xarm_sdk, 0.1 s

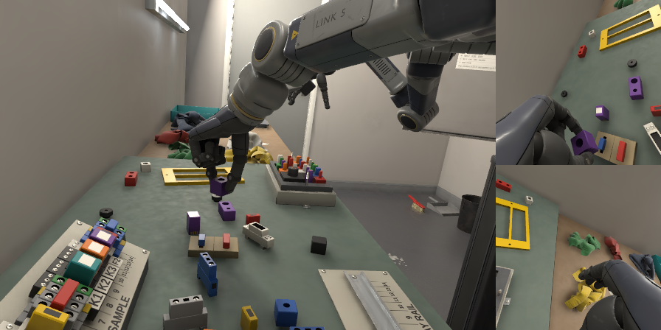R 382 -370 1075, 0 0 -100, 100 0 0, 96, tips 15 -12 123, 21 106 124, 4 106 125, -13 107 122, -28 104 102. L 402 254 988, 0 0 -100, -94 35 0, 11, tips 16 -28 124, 17 -65 126, 6 -45 63, -10 -43 56, -22 -42 51. Base. Camera 183 762 1179, 31 -91 -28, -94 -34 8
right.set_servo_cartesian([381.6, -369.9, 1075.0, -179.9, -0.1, 90.0])
right.set_gripper_position(850)
right.move_thumb(15.0, -12.0, 123.1)
right.move_index(21.1, 105.6, 124.2)
right.move_middle(4.0, 106.3, 125.3)
right.move_ring(-12.5, 106.7, 121.6)
right.move_little(-28.1, 104.3, 102.2)
left.set_servo_cartesian([401.8, 254.0, 988.0, -179.9, 0.0, -110.3])
left.set_gripper_position(99)
left.move_thumb(16.5, -28.5, 124.0)
left.move_index(16.8, -64.6, 125.7)
left.move_middle(6.4, -44.7, 62.7)
left.move_ring(-9.9, -42.9, 55.9)
left.move_little(-21.8, -41.6, 51.2)
base.move(0.0, 0.0, 0.0)

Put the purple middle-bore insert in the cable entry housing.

right.set_servo_cartesian([381.5, -369.8, 1074.7, -179.9, -0.1, 90.0])
left.set_servo_cartesian([401.4, 200.9, 985.4, -179.7, 0.0, -116.4])
left.set_gripper_position(0)
left.move_thumb(18.4, -49.3, 117.0)
left.move_index(19.0, -43.2, 118.2)
left.move_middle(6.4, -44.3, 63.4)
left.move_ring(-10.0, -43.2, 55.7)
left.move_little(-21.4, -41.6, 51.2)
base.move(-0.2, -0.2, 0.0)
